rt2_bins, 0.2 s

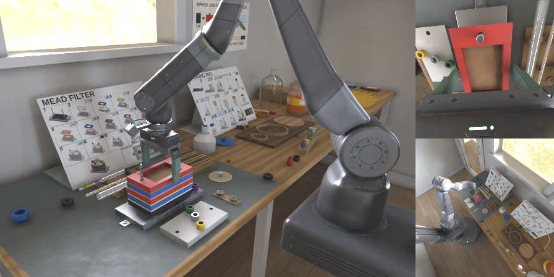R 523 180 106, 0 0 -100, 100 1 0, 106. Base. Camera -87 732 522, 58 -73 -36, -77 -63 3

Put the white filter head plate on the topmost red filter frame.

0 128 128 138 128 128 128 9 128 128 128
